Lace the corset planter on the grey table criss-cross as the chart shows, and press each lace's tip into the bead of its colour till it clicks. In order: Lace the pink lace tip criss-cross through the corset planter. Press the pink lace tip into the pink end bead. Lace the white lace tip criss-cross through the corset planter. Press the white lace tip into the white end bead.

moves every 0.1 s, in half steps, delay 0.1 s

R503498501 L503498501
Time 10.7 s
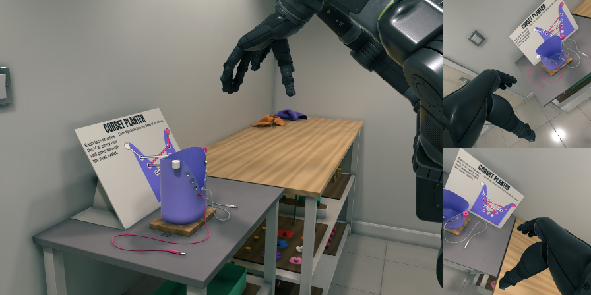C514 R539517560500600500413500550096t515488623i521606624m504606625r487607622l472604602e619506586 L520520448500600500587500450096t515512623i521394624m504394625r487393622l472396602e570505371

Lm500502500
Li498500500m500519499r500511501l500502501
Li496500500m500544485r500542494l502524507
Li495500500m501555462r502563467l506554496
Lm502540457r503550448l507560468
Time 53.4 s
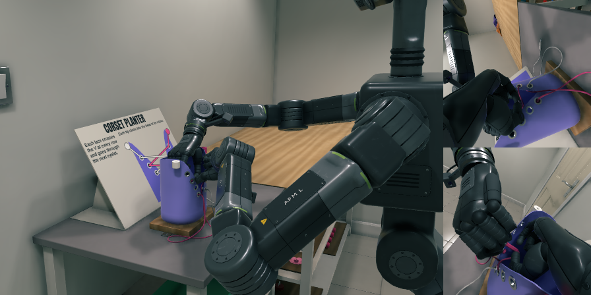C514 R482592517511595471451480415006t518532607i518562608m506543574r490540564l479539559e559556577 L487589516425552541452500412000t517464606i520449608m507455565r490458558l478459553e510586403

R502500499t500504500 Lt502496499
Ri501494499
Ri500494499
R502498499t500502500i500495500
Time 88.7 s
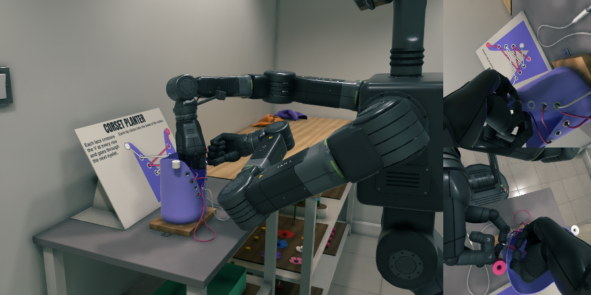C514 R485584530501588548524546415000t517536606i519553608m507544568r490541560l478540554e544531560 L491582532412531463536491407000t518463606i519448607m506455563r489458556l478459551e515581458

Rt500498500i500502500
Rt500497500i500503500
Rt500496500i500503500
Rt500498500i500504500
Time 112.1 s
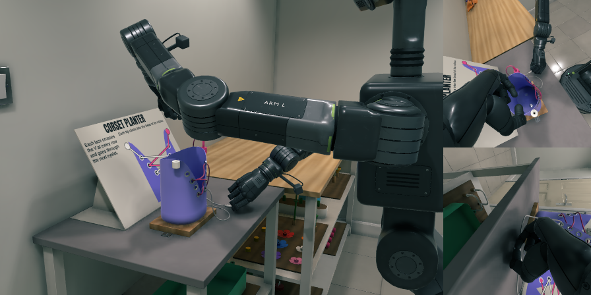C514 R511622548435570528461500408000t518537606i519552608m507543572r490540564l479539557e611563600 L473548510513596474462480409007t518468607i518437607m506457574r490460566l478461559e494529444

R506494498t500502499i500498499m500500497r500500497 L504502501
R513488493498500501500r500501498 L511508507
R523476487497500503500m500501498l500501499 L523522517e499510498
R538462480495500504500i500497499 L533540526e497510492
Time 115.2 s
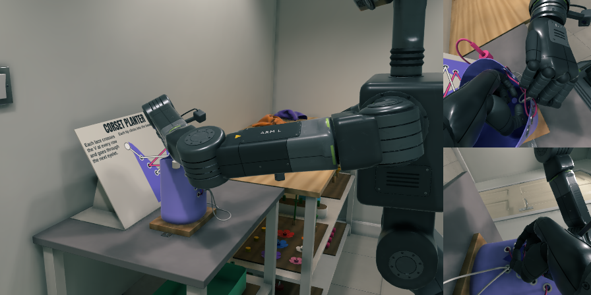C514 R490594515426567503462462416000t517537606i519551608m507544567r490542560l478540554e588572590 L483593519514595474461481410007t518468607i518437607m506457574r490460566l478461559e495552441

R491498503 L501506497
R496496501 L501512497
L503514497501498502500
L503512497
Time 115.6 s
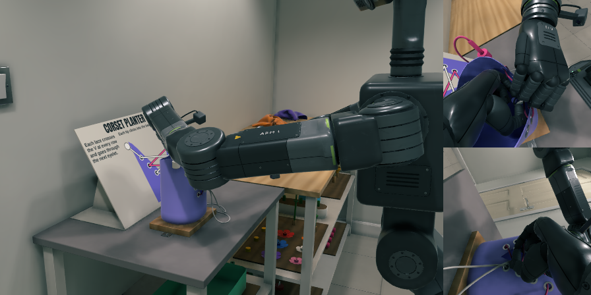C514 R488594516427568502462462416000t517537606i519551608m507544567r490542560l478540554e587570590 L483594519514596474461481410007t518468607i518437607m506457574r490460566l478461559e495553441

L501508497
hold
hold
hold
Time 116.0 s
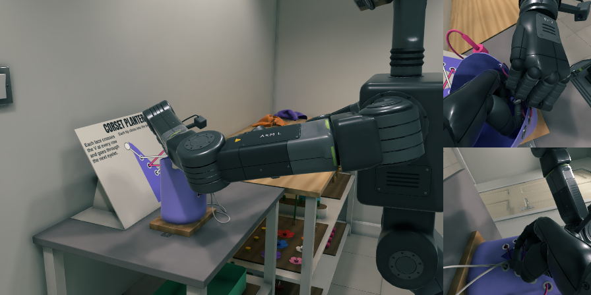C514 R488593516427568502462462416000t517537606i519551608m507544567r490542560l478540554e587570591 L483596519514596474462481409007t518468607i518437607m506457574r490460566l478461559e495554440

Lt499495500i500504501
hold
Li501505500
Li501506500
Li501505500
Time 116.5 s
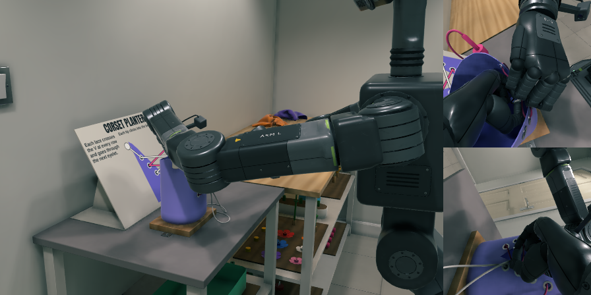C514 R488594516427568502462462416000t517537606i519551608m507544567r490542560l478540554e587570591 L483596519514596474462481409000t517464607i518441608m507457574r490460566l478461559e495554440

Lt500499500i500505500
Lt501500499i500502499
Lt501497497i501505497m500500498r500500498l501500498
Lt501496497i501505497m500500497r500500497
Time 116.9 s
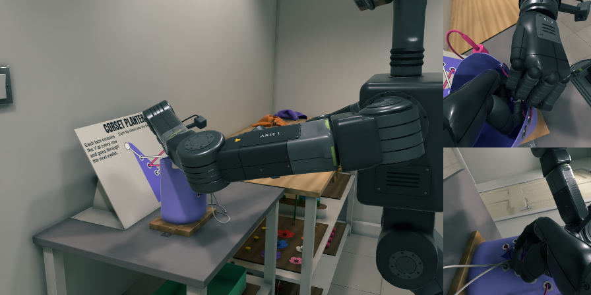C514 R488594516427568502462462416000t517537607i519551608m507544567r490542560l478540554e587570591 L483596519514596474462481409000t517464607i519446609m507457574r490460566l478461559e495554440

Lm500500497l501500497
Lt500496499i500505498m500500497r500500497
Lm500500497r500500497l500500498
Lt500495498i501505497m500500497r500500497l500500498
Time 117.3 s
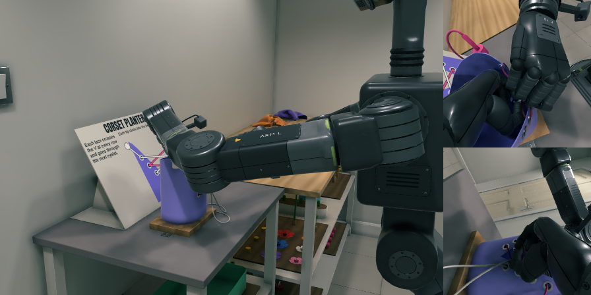C514 R488594516427568502462462416000t517537607i519551608m507544567r490542560l478540554e587570591 L483596519514596474462481409000t518464606i519447608m507456570r490460563l479461556e495554440

Ri501497498m500500501 Lm500500497r500500497l500499498
Rt500501499i500500499m500500502r500499502l501500501
Rt500497500i499507499l500500502 Lm500500497r500499497l500499498
Rt500495500i498511499m500500502
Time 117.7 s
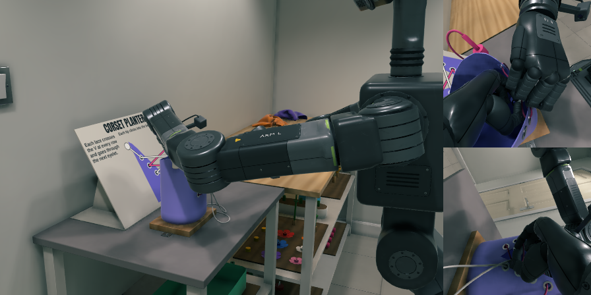C514 R488594516427568502462462416000t517537606i519551608m507544568r490541560l479540555e587570591 L483596519514596474462481409000t517464606i519447608m507456567r490460559l479460554e495554440

Rt500494501m500500502r500500502l500500502
Rt500497500m500500502 Lm500499498r500499499l500499498
R504498499m499500502r500500502l500500502
R509494497m499500502r500500502
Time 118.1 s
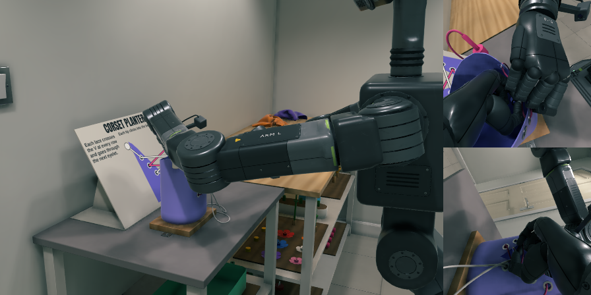C514 R488594516427568502462462416006t517532607i518562607m507544571r490541563l478540557e587570591 L483596519514596474462481409000t517464606i519447608m507456564r490459557l478459552e495554440

R520486495m500500502 Lr500499499
R531478493m500500502r500500502l500499501
R540474492l501499501
R535478492r500499501
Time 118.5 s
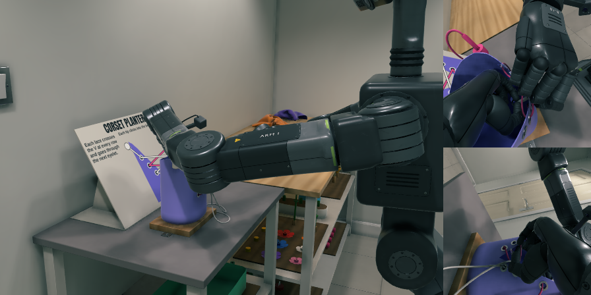C514 R490592516427568502462462416006t517532606i518563607m506544573r490541565l478540559e589570592 L483596519514596474462481409000t517464606i519447608m507455563r490458556l478458551e495554440

R523484494m500500501 L502498499
R511492496
hold
R502498499
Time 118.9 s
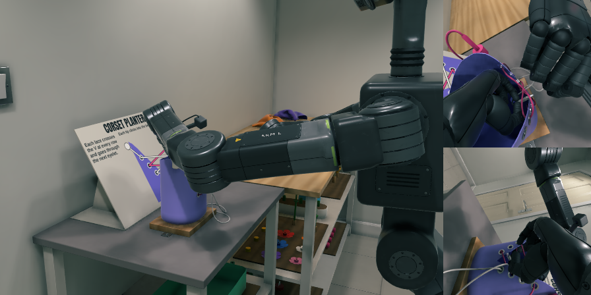C514 R496588515427568502462462416006t517532606i518563607m506544574r491540566l479539559e591569593 L483596519514596474462481409000t517464606i519447608m507455563r490458556l478458551e495554440

hold
hold
R499498496501502502500 L499496498503504501500
R498498494505504502500 L496494501505510502500
R495500491510506503500 L493490505508518506500
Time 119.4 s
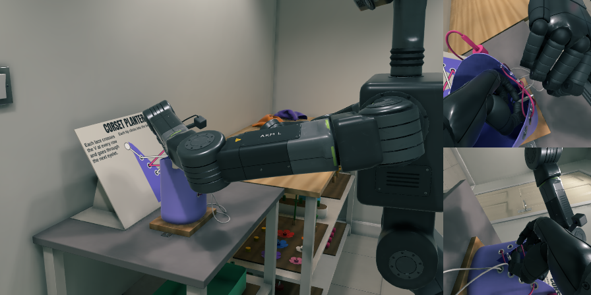C514 R496588515426568503462462416006t517532606i518563607m506544574r491540566l479539559e591570593 L483596519513596475461482410000t517464606i519447608m507455563r490458556l478458551e495554440

R491502486515510505500 L488486508513524508500
R490504483520514508500 L484484508516528509500
R487504481522516509500 L483486506515530512500e500486511
R485504482525518510500 L485490499502522512500e500480513
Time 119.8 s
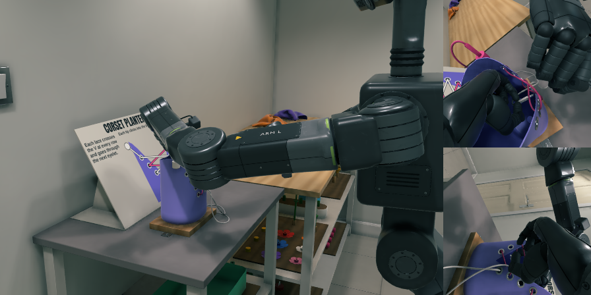C514 R494589513425565513458468415006t517532606i518563607m506544574r491540566l479539559e587574588 L480594521505598481449486415000t517464606i519447608m507455563r490458556l478458551e495553442

R484506480525520510500 L488496490488510513500e502478516
R487504481523518511500 L491502486480500509500e504482518
R488504483523516511500 L495502485482496509500
R488504485520516510500 L498502488485494505500
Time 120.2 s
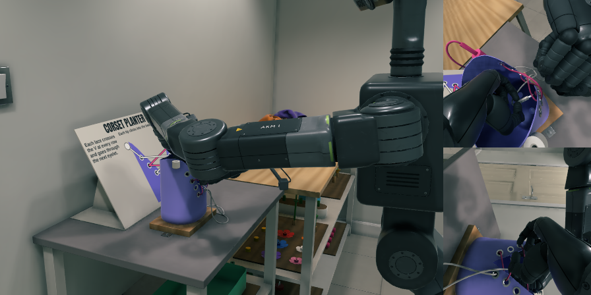C514 R490590510424554535448480417006t517532606i518563607m506544574r491540566l479539559e580581580 L477594519495597475443477422000t517464606i519447608m507455563r490458556l478458551e495549445

R489502487517514507500 L499500492491496503500
R494502489513510506500 L502500495
R495502491510508505500 L506498494
R495500493508506504500 L512498492
